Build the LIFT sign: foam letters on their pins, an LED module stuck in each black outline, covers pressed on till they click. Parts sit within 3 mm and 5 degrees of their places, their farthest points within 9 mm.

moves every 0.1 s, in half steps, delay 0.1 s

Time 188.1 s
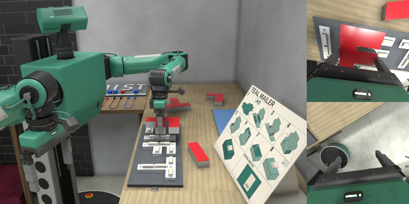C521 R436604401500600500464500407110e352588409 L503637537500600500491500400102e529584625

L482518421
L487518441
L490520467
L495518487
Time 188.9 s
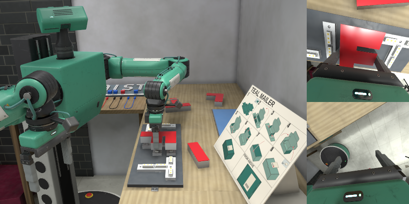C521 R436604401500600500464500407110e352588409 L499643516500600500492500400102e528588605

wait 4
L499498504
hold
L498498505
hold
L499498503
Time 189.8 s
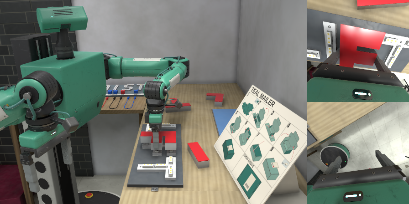C521 R436604401500600500464500407110e352588409 L499643517500600500492500400102e528588605

hold
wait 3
L499506503
L501512502
L501518504
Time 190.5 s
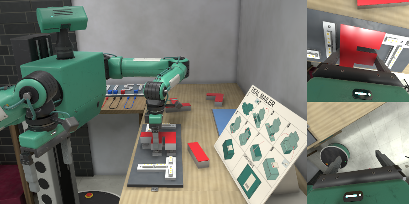C521 R436604401500600500464500407110e352588409 L499644517500600500492500400102e528588605

L499518503
L499518503
L499516503
L499514503
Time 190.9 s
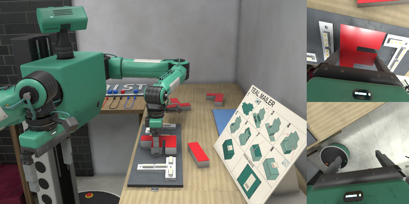C521 R436604401500600500464500407110e352588409 L499649517500600500492500400102e528590605

L499512503
hold
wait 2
L499506503
L499510503
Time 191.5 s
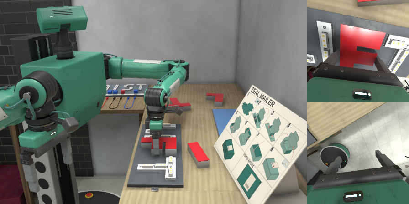C521 R436604401500600500464500407110e352588409 L499650517500600500492500400102e528592605

L499514503
L499518503
L499520503
L499524503
hold
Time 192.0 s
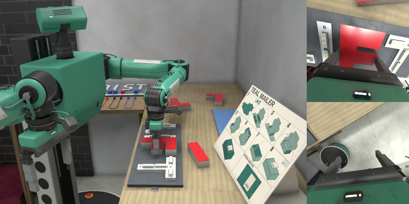C521 R435604401500600500464500407110e352588409 L499650517500600501492501400102e528592605

hold
L499524503500498500500
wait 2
L499514503
L499508503500498500510
L499504503
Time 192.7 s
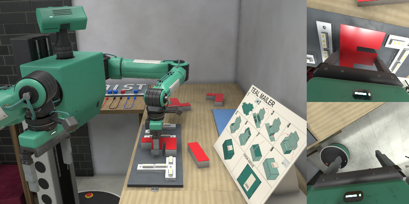C521 R435604401500600500464500407110e352588409 L499651517500600500492500400102e528592605

L499500503
hold
hold
hold
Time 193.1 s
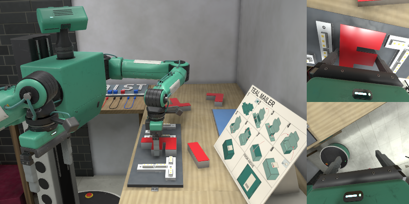C521 R436604401500600500464500407110e352588409 L499651517500600500493500400110e528592605

hold
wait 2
L499482503e499486498
Re500496500 L501464502500502500500e503476497
L508448499499514498500e501468496
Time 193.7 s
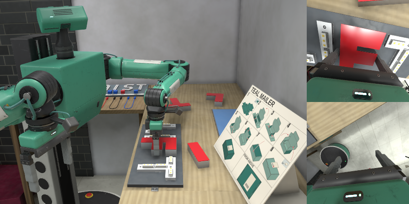C521 R436604401500600501464501407110e352588409 L499650517500600500493500400110e528591605

L518444496500528500460
L540452486500546500460
L559474481500560500460
L568486478500568500480
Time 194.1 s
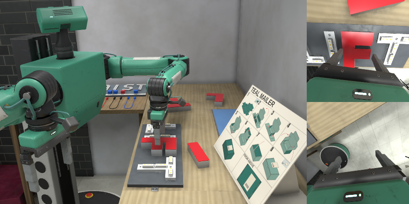C521 R436604401500600500464500407110e352588409 L504639515500600500473500404082e528585605

L570492477500570500500
L570498477500572500500
L570500477499572498500e496500478
L570504477499570498500e495496474
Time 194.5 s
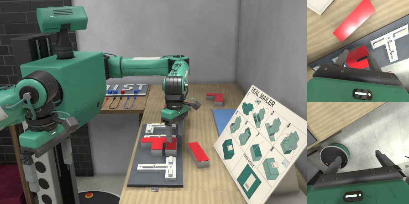C521 R436604401500600500464500407110e352588409 L519637510499600500429500429062e528585602

L568508476499568498500
L563516480500560500500
L553518483500550500500
L531520491499530498500
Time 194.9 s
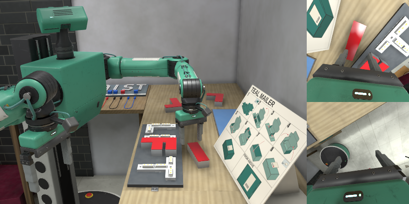C521 R436604401500600500464500407110e352588409 L534639505500600500404500471062e527586597

L512516498
L503510501
hold
hold
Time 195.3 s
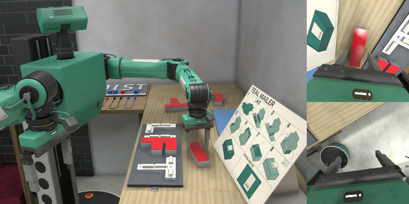C521 R436604401500600500464500407110e352588409 L538643503500600500401500483062e526588595

hold
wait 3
L499514503
L501528502500502500500
L501538502
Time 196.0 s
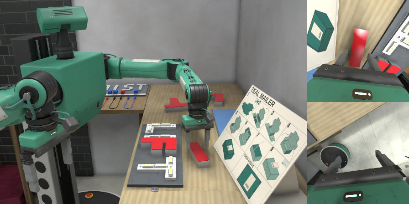C521 R436604401500600500464500407110e352588409 L538645503501600500401501483062e526589595

L499536503
L499528503
L499516503e499504496
L499506503
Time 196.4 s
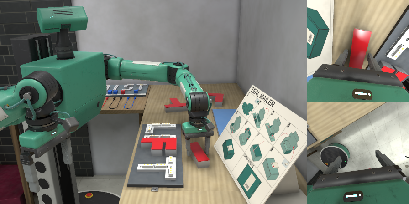C521 R436604401500600500464500407110e352588409 L539652503500600500401500484062e526593595

hold
hold
L499498503498500501460
L499498503498500501460
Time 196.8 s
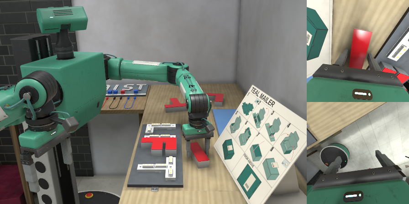C521 R436604401500600500464500407110e352588409 L539653503500600500401500484062e526592595

L499498503500500500460
L498498501500500500460
L498498501500500500490
L499498503500500500490
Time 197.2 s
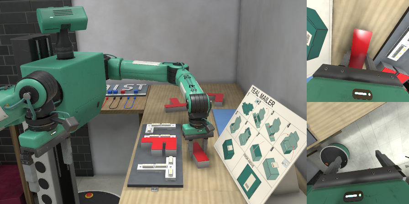C521 R436604401500600500464500407110e352588409 L539653503500600500401500484042e526593595

L499498503500500500490
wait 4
L499482503
L499462503
L499436503500498500500
L494422506500492500500
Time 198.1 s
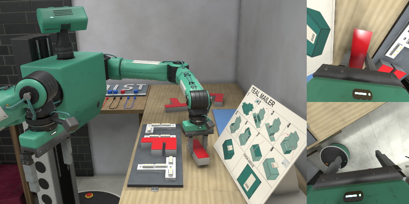C521 R436604401500600500464500407110e352588409 L539648503500600500401500484042e526591595

L477430525500472500500e505462520
L459450546500452500500
L444468563500438500500
L436480570500432500500
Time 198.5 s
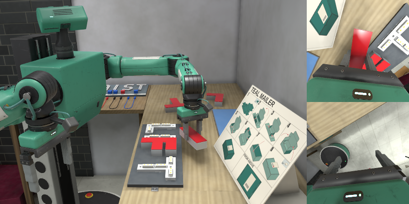C521 R436604401500600500464500407110e352588409 L533635509501600500408500460042e528584601

L431490574501430502500e507492561
L431496574501430502500
L431500574501430502500
L431504574500430500500
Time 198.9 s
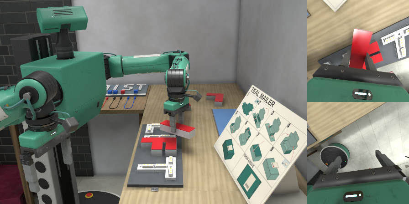C521 R436604401500600500464501407110e352588409 L518634524501600500440500420042e529582615

L433512573498430501500
L435520568499434503500
L449530552501452502500
L466536536501472502500
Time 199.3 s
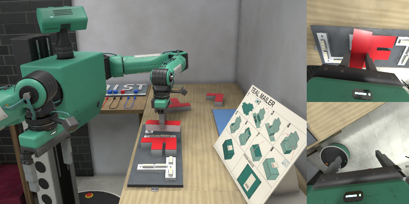C521 R436604401500600500464500407110e352588409 L505637538500600499484500401042e529584627

L483532519500486500500e499514509
L494522506e501506502
L498512501500500500500
hold
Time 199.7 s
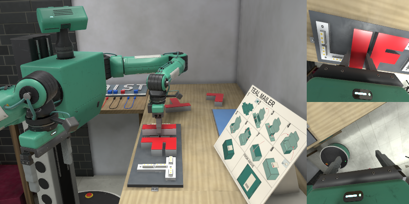C521 R436604401500600500464500407110e352588409 L502643541500600500493500400042e529586630

L499500503
hold
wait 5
L501504502
L501512502
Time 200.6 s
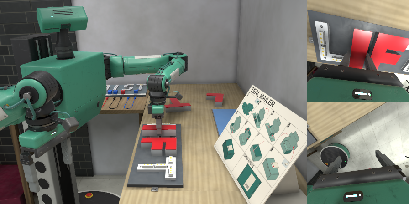C521 R436604401500600500464500407110e352588409 L502643541500600500493500400042e529587630

L499516503
L499518503
L499518503
L499518503
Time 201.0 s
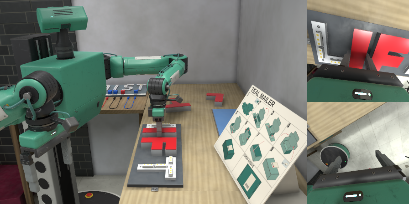C521 R436604401500600500464500407110e352588409 L502647541500600500493500400042e529589630

L499514503
L499510503
hold
L499504503
hold
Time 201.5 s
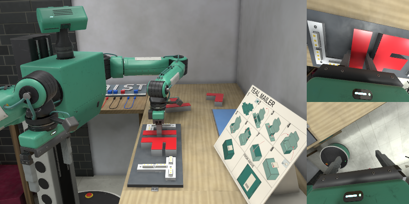C521 R435604401500600500464500407110e352588409 L502650541500600500493500400042e529591630

hold
L499506503
L499510503
L499514503
L499518503
L499522503
L499524503
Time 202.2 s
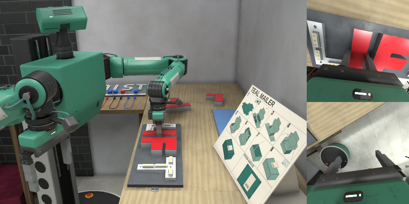C521 R435604401500600500464500407110e352588409 L502650541500600500493500400043e529591630

hold
hold
L499514503
L499508503500502500511
L499504503
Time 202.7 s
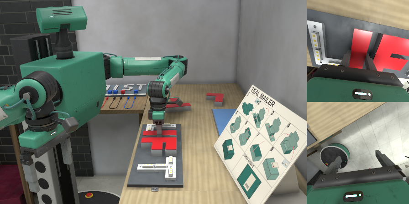C521 R436604401500600500464500407110e352588409 L502650541500600500493500400042e529591630

L499500503
hold
hold
hold
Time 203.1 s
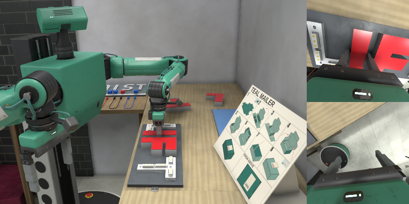C521 R436604401500600500464500407110e352588409 L502650541500600500492500400053e529591630

hold
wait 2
L499482503
L499462504
L506446511500504500500
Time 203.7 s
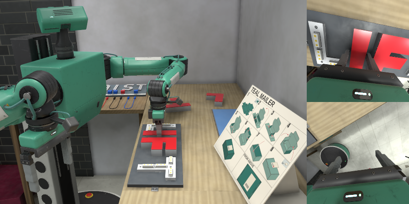C521 R436604401500600500464500407110e352588409 L502648541500600500492500400053e529591630

L514440522500512500509
L534450547500522500500e492472554
L552466573500532500500e484478586
L564482590500536500500
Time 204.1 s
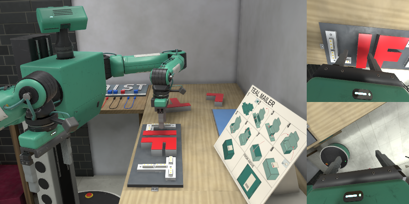C521 R436604400500600501464501407110e352588409 L507637548500600500481500402062e528585636

L567490593500536500500
L567496591502538499500
L567500591502538499500
L567500591500538500500
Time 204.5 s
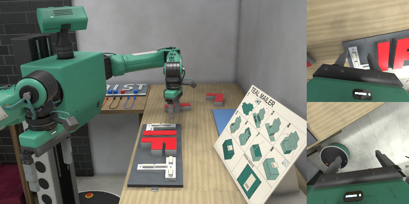C521 R436604401500600500464500407110e352588409 L522635567500600500454500411062e522584658

L567500591500538500500e459502576
L567500591502538499500e460498567
L567500591502538499500e461498558
L567500591500538500500
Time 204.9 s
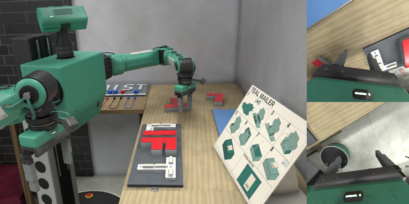C521 R436604401500600500464500407110e352588409 L536636587500600500432500427062e513585675

L567498591500538500500
L567498591502538499500
L567500591501538497500
L566500589499538498500
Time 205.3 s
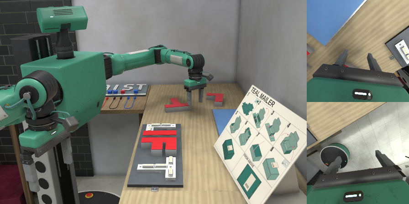C521 R436604401500600500464500407110e352588409 L551636606500600500414500449062e505586685

L566500589500538500500e478498521
L567500591502538499500e484494514
L567500591501538497500
L566500589501538497500
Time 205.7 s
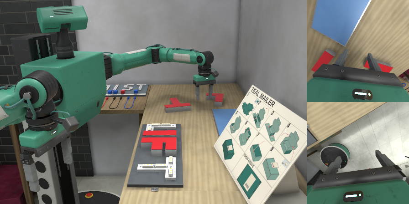C521 R436604401500600500464500407110e352588409 L565636625500600500403500474062e500585691

L566498589502538499500
L566500589500538500500
L566502589500538500500
L563508586501536497500e514500486
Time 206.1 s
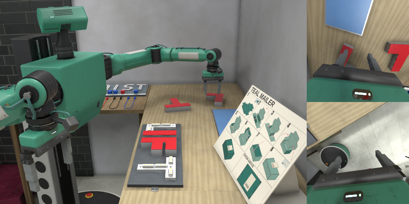C521 R436604401500600500464500407110e352588409 L580636644499600499400499502062e500586692

L560514578501534497500e518500485
L548520563501528497500e519502482
L536524547502520499500e517504483
L522522526
